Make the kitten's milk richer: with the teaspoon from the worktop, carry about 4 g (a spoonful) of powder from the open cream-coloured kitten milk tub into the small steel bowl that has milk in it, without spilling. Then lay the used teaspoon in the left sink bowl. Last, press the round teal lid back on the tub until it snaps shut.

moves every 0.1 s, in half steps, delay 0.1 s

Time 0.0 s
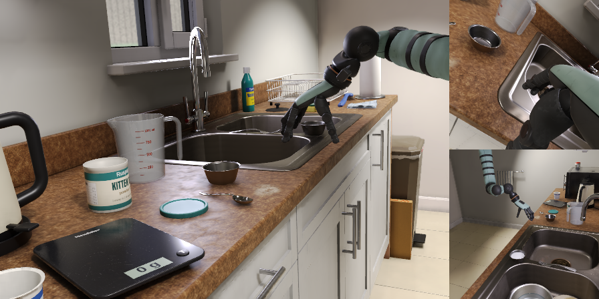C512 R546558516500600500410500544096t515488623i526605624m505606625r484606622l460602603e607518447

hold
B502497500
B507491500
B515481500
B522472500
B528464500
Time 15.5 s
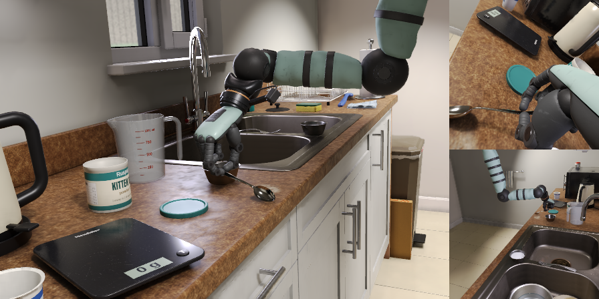C512 R495565473504600497421501438000t516537608i521554610m505545563r488543556l472540551e581521495

R499494499
hold
Rt501504498i500497500
hold
Ri500497499
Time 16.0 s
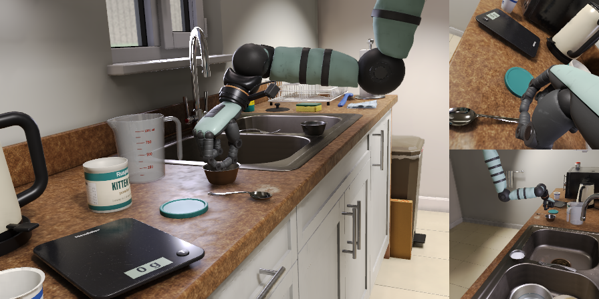C512 R494564473504600496421501438000t516539608i521549608m505545563r488543556l472540551e579521496

Rt501505498i500496498
hold
hold
Rt500502500i500499500m500500499r500500499l500501499
Rm500500502r500499501l500500501
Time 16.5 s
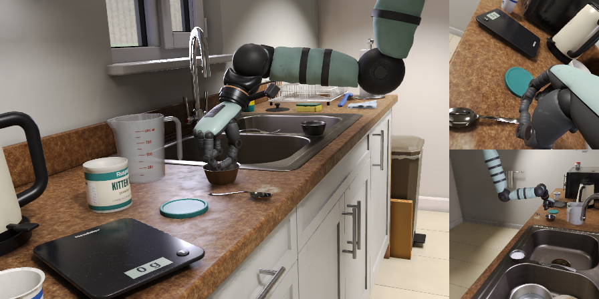C512 R494564473504600496421501438000t515539608i521549608m505545563r488543556l472540551e579521496

Rt500501500m500499503r500499502l500499502
R494512503499496499500t500500499i500501500m500499504r500498504l500499503
R483528505497492497500t500495500i500508501m500499505r500499505l500499504
R479538507497492494500t500491501i501514501m500499507r500499505l501498506
R484538504499494496500t500490501i501513501m500500507r500499506l500498506
R491528503m500500505r500499505
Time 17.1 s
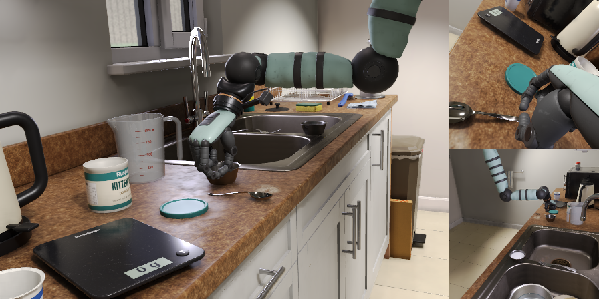C512 R492569474507600495424502435000t515535608i522556609m505543569r488541561l473539556e576520497

hold
Ri500501500
R500500500
hold
R500502500
R500504500500498500500
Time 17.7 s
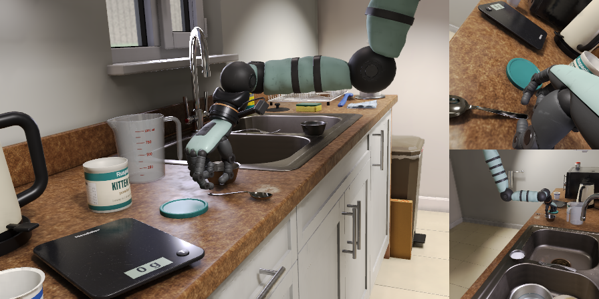C512 R490573474508600495425502434011t515528609i522564610m505543574r489540566l473537560e575520497

R499506499
R499506499
R500506500
R500506500
R500508500499498501500
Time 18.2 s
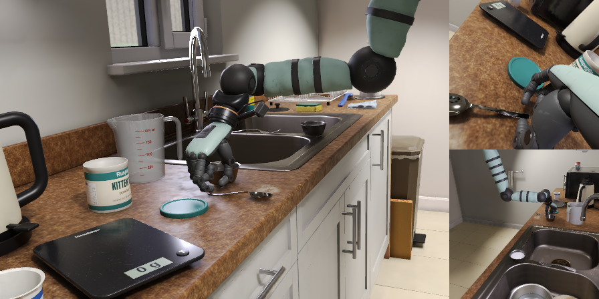C512 R490574474508600495426503433011t515528609i522564610m505543574r489540566l473537560e575520497

R500510500
R500512500500500500500
R500512500
R500512500
R500512500
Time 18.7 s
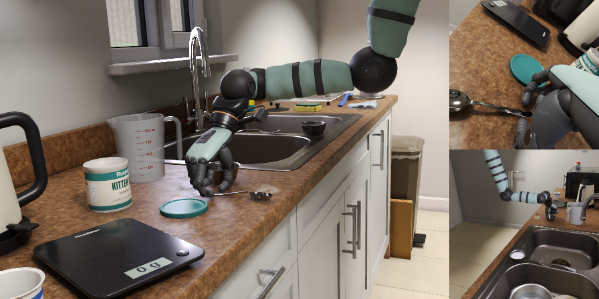C512 R490577474507600495426502433011t515528609i522564610m505543574r489540566l473537560e576520497

R500500500t500501500i500501500
R503498500
hold
hold
hold
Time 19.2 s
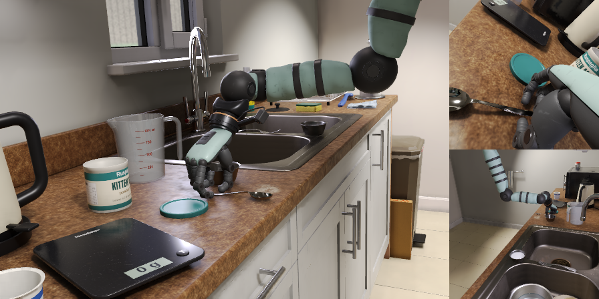C512 R490577474507600495426502433010t515529609i522565609m505543574r489540566l473537560e576520497

hold
Rt500501500i500498500
Rt500505500i499495500
hold
Ri499495500
Rt500502500i499495500
Rt500502500i499495500
Rt500502500i499495500
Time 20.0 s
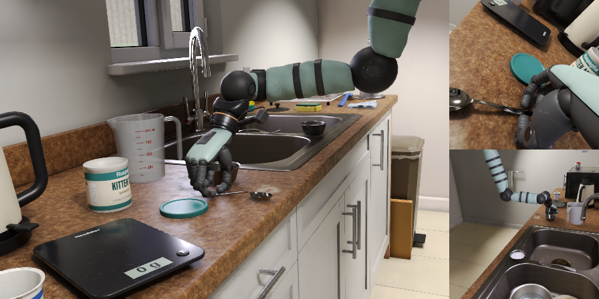C512 R490577474507600495426502433002t515534609i522558610m505543574r489540566l473537560e576520497

Rt500503500i499495500
Rt500504500i499495500
Rt500500499i500499499
Rt501503498i500497497m500500499r500500499l500500499
Rt501504497i500496496m500500497r500500497l500500498
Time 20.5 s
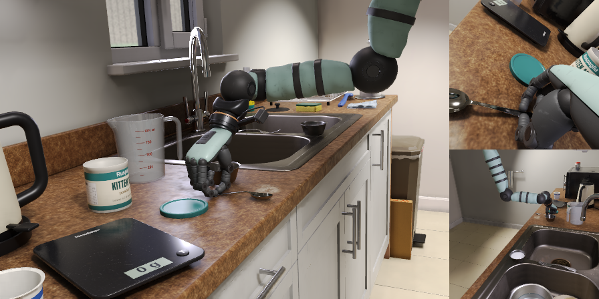C512 R490577474507600495426502433000t515536609i521553610m505543574r489540566l473537560e576520497

Ri500496498l500500497
R500502500m500500497r500500497
Rm500500497r500500497l500500498
R501502499m500500497l500501498
hold
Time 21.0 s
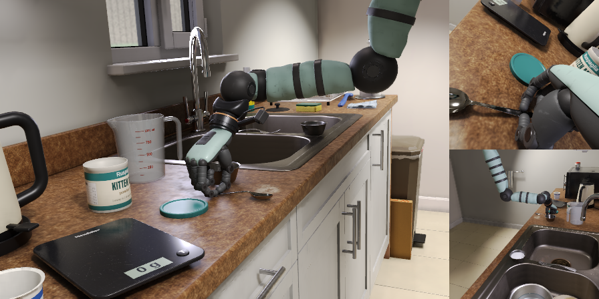C512 R490577474507600495426502433000t515535608i521553609m505543570r489540562l473537556e576520497

Rm500501498r500501498l500501498
R500504500
hold
R500502500
hold
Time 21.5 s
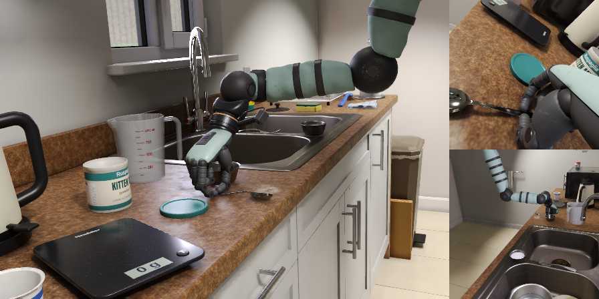C512 R490577474507600495426502433000t515535608i521553609m505544567r488541559l473538554e576520497

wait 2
R490492496
R479482492
R475472491
R480468494
R489466497
R493464498
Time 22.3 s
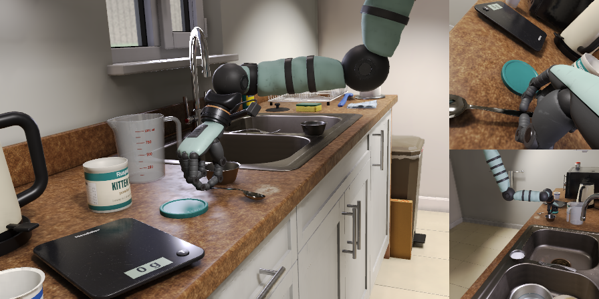C512 R486572472507600495426502433000t515535608i521552609m505544567r488541559l473538554e571519497

R496464498
R494466500
R497480500
hold
hold
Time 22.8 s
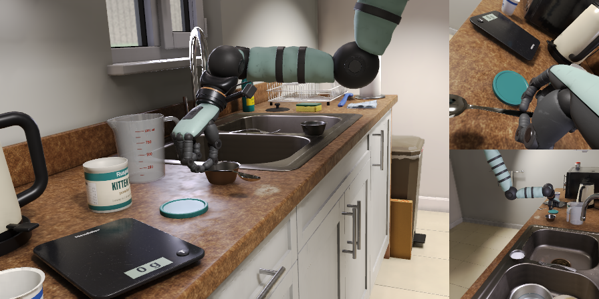C512 R485564472507600495426502433000t515535608i521552609m505544567r488541559l473538554e567517499

hold
R476490501501504510500
R448478500502508520500
R426466501504512524500
R414458502506514527500
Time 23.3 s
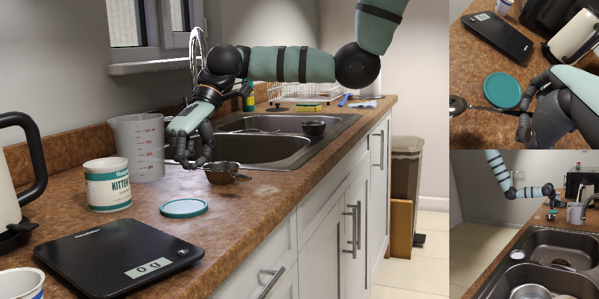C512 R479562472500600496424497435000t515535608i521552609m505544567r488541559l473538554e568518498

R408454505508516526500
R408450508509518524500
R406446512509520521500
R408446513511522514500
R409442518512524510500
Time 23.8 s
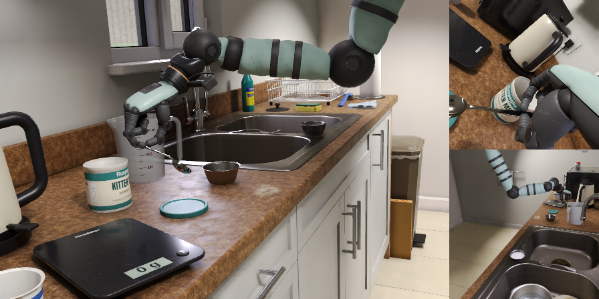C512 R454549474479598504417484446000t515535608i521552609m505544567r488541559l473538554e563516494

R410438519514524509500
R413440522517524506500
R415444523517522506500
R436470520513518505500
R459496515511512503500
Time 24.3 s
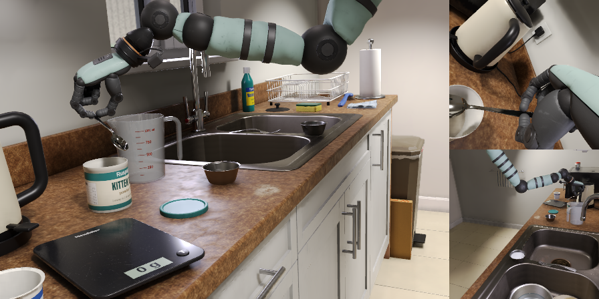C512 R429533480475594521408484463000t515535608i521552609m505544567r488541559l473538554e546507488

R481506507507506502500
R493502501
hold
hold
R504500496510500507500
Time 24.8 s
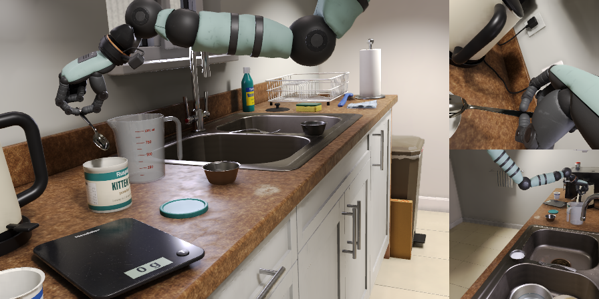C512 R424533482475593527407484468000t515535608i521552609m505544567r488541559l473538554e542503485

R510498490518500516500
R515498483524500519500
R516496485526502522500
R517496483528502523500
R517502486531500523500
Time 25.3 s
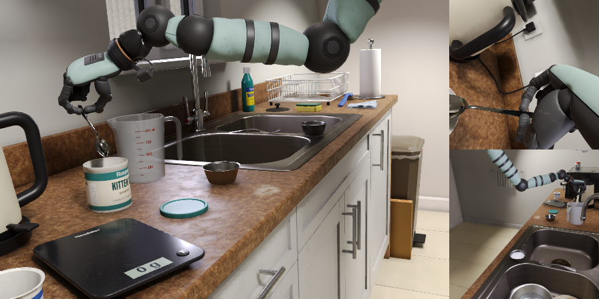C512 R426532480463583542409477465000t515535608i521552609m505544567r488541559l473538554e548508480

R514508486531500523500
R513518485528500523500
R513528485528500523500
R512538486529500522500
R510546488522500517500
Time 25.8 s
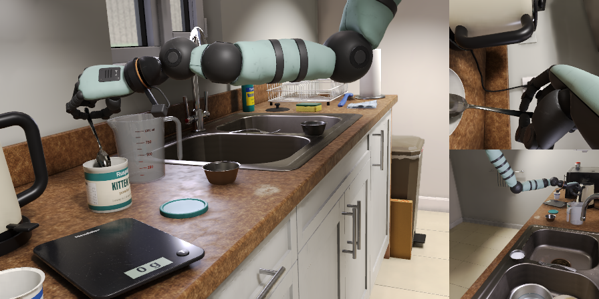C512 R429534477447559561415468458000t515535608i521552609m505544567r488541559l473538554e558512475

R506550492514500512500
R503544494
R500532497499500499500
R500522500490500493500
R499516501483500488500
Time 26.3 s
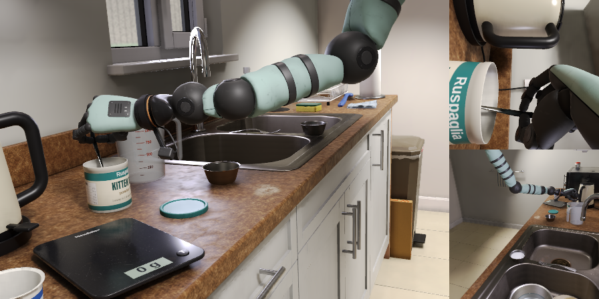C512 R431545475443547567418466454000t515535608i521552609m505544567r488541559l473538554e558512473

R499512501481500485500
R499510501482500484500
R500510500482500484500
R500510500481500485500
R501510499483500488500
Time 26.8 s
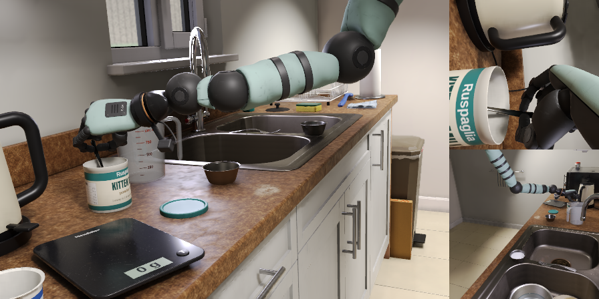C512 R431550475450564558414470459000t515535608i521552609m505544567r488541559l473538554e558512475

R501510499486500488500
R501506499486500488500
R497502503488500490500
R496498504488500490500
R493492507488500490500
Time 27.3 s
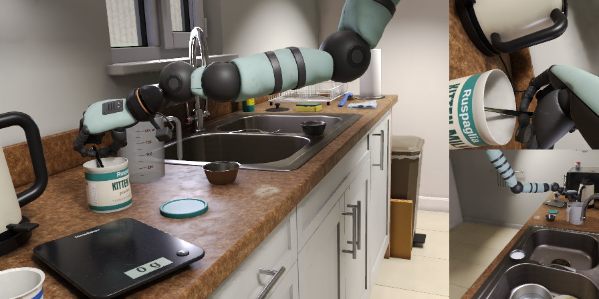C512 R431552475458577549411474463000t515535608i521552609m505544567r488541559l473538554e556512477

R493490513486500488500
R490490515483500488500
R487490515481500485500
R484490515476500481500
R483492519474500478500
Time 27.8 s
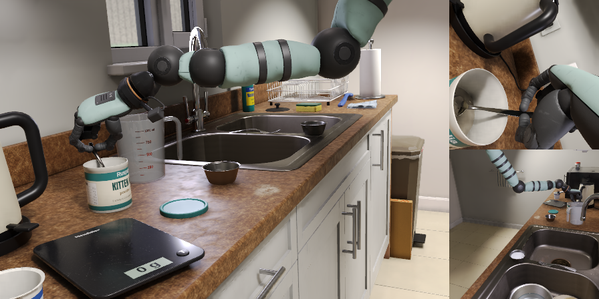C512 R429551477467587537408479467000t515535608i521552609m505544567r488541559l473538554e551510481

R483494522471500478500t503505498
R485494519471500478500
R485492519474500478500
R484488518475500480500
R484484518474500481500
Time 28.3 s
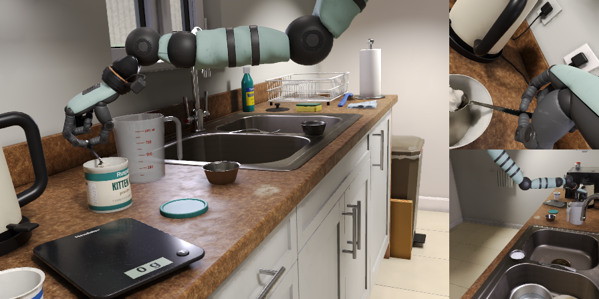C512 R425549482487598513405491471000t516535608i521552609m505544567r488541559l473538554e540502490

R487482515478500483500
R490482512483498488500
R496488507490498493500
hold
hold
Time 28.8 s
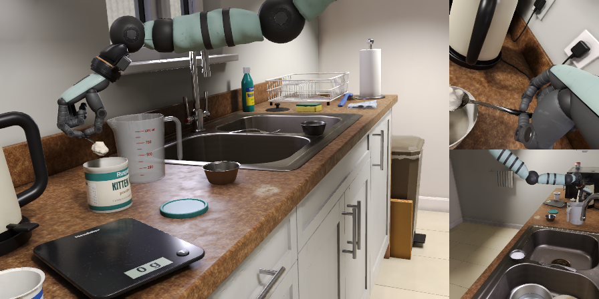C512 R423545485500600496404499471000t516535608i521552609m505544567r488541559l473538554e529491499

hold
hold
hold
R503478500
R508456506500502503500
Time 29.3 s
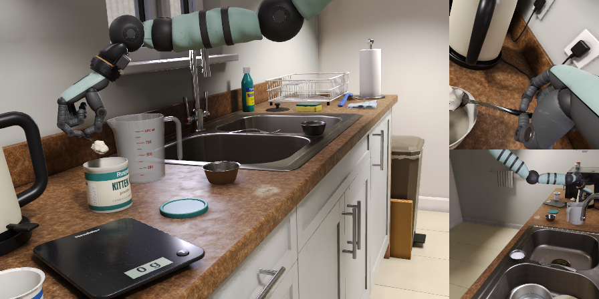C512 R423545485500600496404499471000t516535608i521552609m505544567r488541559l473538554e529491499

R528448523500504503500
R554454539498506504500
R571466554498508507500
R582484560500508508500
R585496563500510508500
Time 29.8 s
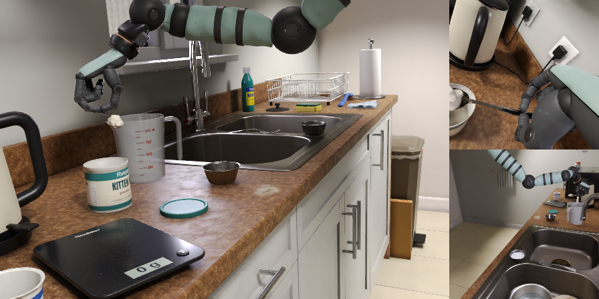C512 R433533493495600496403494475000t516535608i521553609m505544567r488541559l473538554e538499504

R585500563500510506500
R583504564500512506500t501505498
R583506567500512506500
R585510566500512506500
R579508568500514506500
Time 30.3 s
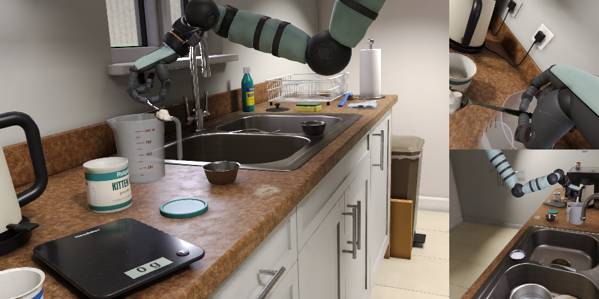C512 R456533510487599498402487485000t516535608i521552609m505544567r488541559l473538554e557511509

R580510567501516504500
R578510570501516504500
R576512568500518503500
R573512571500518503500
R573514571501520501500
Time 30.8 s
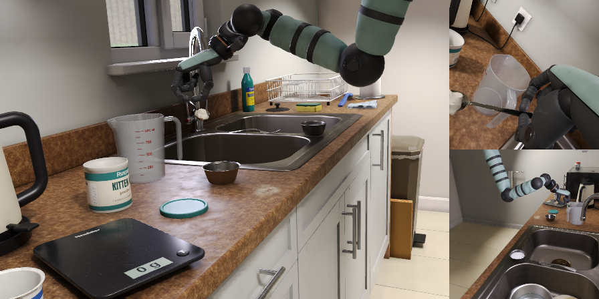C512 R478535529482598501402482500000t516535609i521552609m505544567r488541559l473538554e575518509

R573514574501520501500
R570514574501522501500
R568512577501522501500
R568514577500522500500
R566514578500522497500
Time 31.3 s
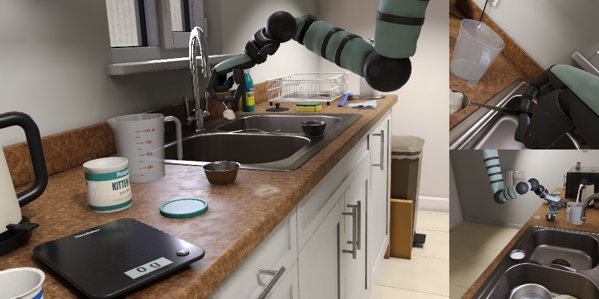C512 R498539549480598505404479519000t516535609i521552609m505544567r488541559l473538554e588521506

R568514577500524497500
R566514578500524497500
R566514578499524499500
R563512578499524499500
R565514576499524496500
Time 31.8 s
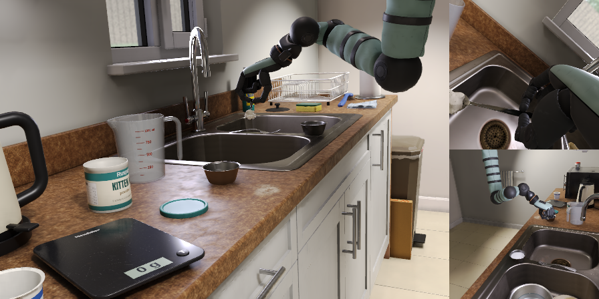C512 R516543571482598508411481540000t516535609i521552609m505544567r488541559l473538554e593522507

R566514578497524497500
R569512578497522497500
R569512578496522496500
R568514577496522496500
R569514575496522496500
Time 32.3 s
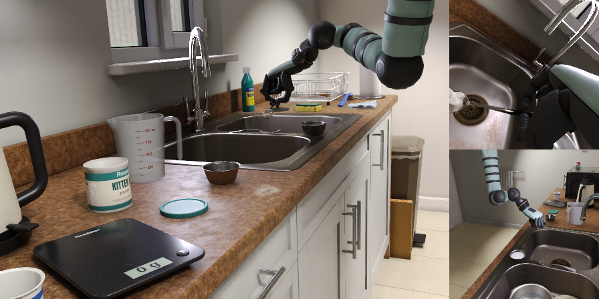C512 R535547592487599508421485559000t516535609i521552609m505544567r488541559l473538554e596520513

R570514574494522497500
R572512575494520497500
R573512571493520496500
R575514570493520496500
R575514570492518497500
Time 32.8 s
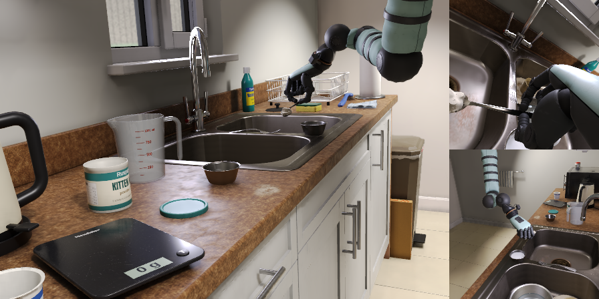C512 R555551613491600504434491575000t516535609i521552609m505544567r488541559l473538554e599517524

R576514568492518497500
R575512564492516497500
R568512554493514498500
R553508544496512498500
R536506526496508498500
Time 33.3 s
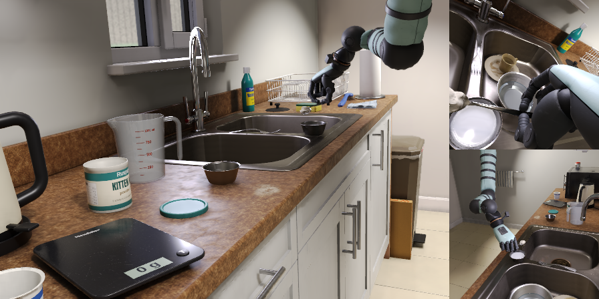C512 R575555630493600498446498584000t516535609i521552609m505544567r488541559l473538554e605511537

R518502513
hold
hold
hold
R500500500
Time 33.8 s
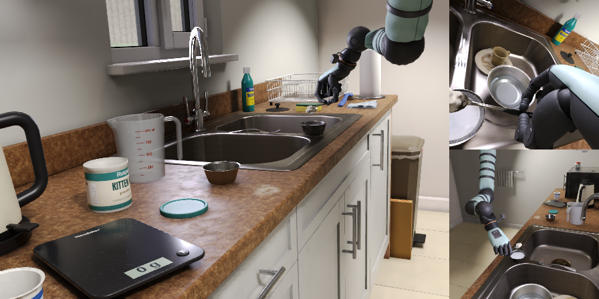C512 R580555634494600496449500586000t516535609i521552609m505544567r488541559l473538554e607509540

hold
R500500500501500499500
R500494503507500493500
R501490507514498486500
R500486511522496482500
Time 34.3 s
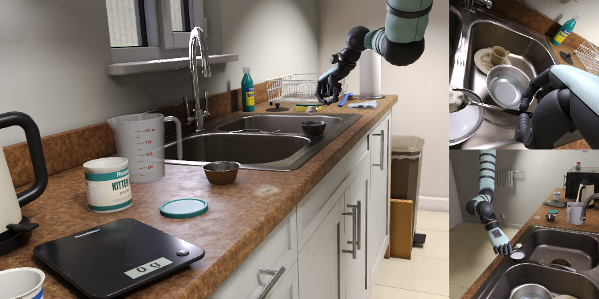C512 R580555634496600498449499586000t516535609i521552609m505544567r488541559l473538554e606510538

R501484513525494479500
R501482510526494478500
R498480507527494477500
R493482498529494478500
R489480494529492478500
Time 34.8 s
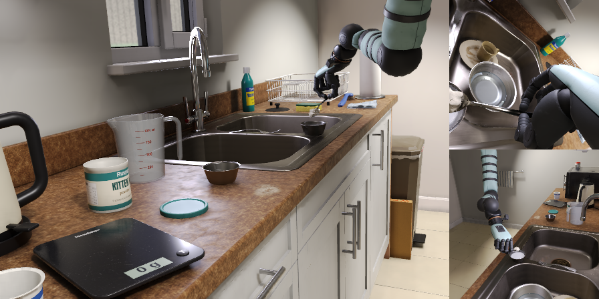C512 R581550638514597521444491582000t516535609i521552609m505544567r488541559l473538554e600516528

R488480490529492478500
R485480490530492479500
R485482484530492479500
R483482483529492481500
R482484481529492481500
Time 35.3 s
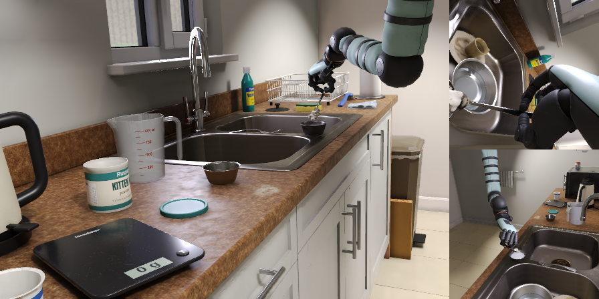C512 R578544636530583548435481574000t516535609i521552609m505544567r488541559l473538554e596520514

R482484478529492481500
R481484474530492482500
R481486474530490482500
R482490473530490482500
R484490471531492484500t500505497i500497499
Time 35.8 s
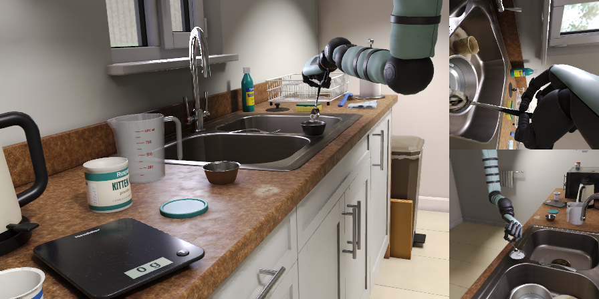C512 R573539631537560570426474562000t516535609i521552609m505544567r488541559l473538554e597523500

R482492470531492484500
R484494469530492485500
R485496473527492488500
R489498480521494491500
R493498490
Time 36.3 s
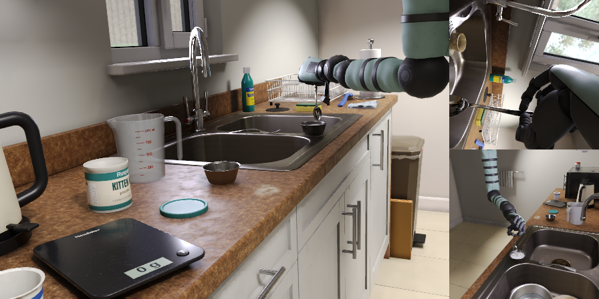C512 R569536623538533587417470548000t515536608i521553610m505544567r488541559l473538554e600523489

hold
R500500500500500500500i499495497
hold
hold
hold
